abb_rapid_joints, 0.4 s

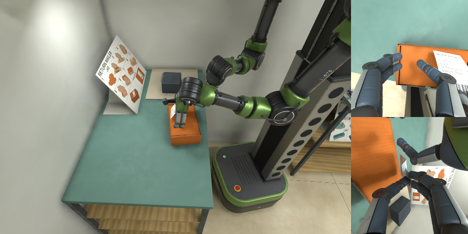R joints -38 4 111 -15 -108 43, 522 -20 1027, 79 -20 -58, 59 -4 81, 0, tips 0 -7 144, 12 6 145, -12 5 146. L joints -12 13 97 36 -94 100, 568 65 988, 20 3 -98, -9 -99 -5, 30, tips 0 24 145, 12 -23 147, -12 -22 146. Torso joints 739. Base. Camera 673 651 1646, -11 -68 -73, -98 18 -2
T_ROB_R: MoveAbsJ [-38.4,3.6,110.6,-14.8,-107.8,43.0], vmax, fine, tool0;
T_ROB_R: g_MoveTo 0.0;
T_ROB_R: Set_thumb [0.0,-6.7,144.4];
T_ROB_R: Set_index [11.5,6.2,145.3];
T_ROB_R: Set_middle [-11.5,5.1,146.2];
T_ROB_L: MoveAbsJ [-11.7,13.4,97.5,36.0,-94.2,100.2], vmax, fine, tool0;
T_ROB_L: g_MoveTo 29.7;
T_ROB_L: Set_thumb [0.0,23.9,145.4];
T_ROB_L: Set_index [11.5,-23.3,146.9];
T_ROB_L: Set_middle [-11.5,-22.4,146.3];
Set_torso [738.9];
Set_base [0.0,0.0,0.0];

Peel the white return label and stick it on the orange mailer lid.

T_ROB_R: MoveAbsJ [-37.5,1.0,110.5,-14.0,-103.9,37.1], vmax, fine, tool0;
T_ROB_R: Set_thumb [0.0,0.4,141.3];
T_ROB_R: Set_index [11.5,-1.4,141.6];
T_ROB_R: Set_middle [-11.5,-2.4,142.8];
T_ROB_L: MoveAbsJ [-11.7,13.5,97.4,36.0,-94.2,100.2], vmax, fine, tool0;
T_ROB_L: g_MoveTo 30.3;
T_ROB_L: Set_thumb [0.0,24.6,145.7];
T_ROB_L: Set_middle [-11.5,-22.6,146.2];
Set_base [0.0,-0.1,0.0];
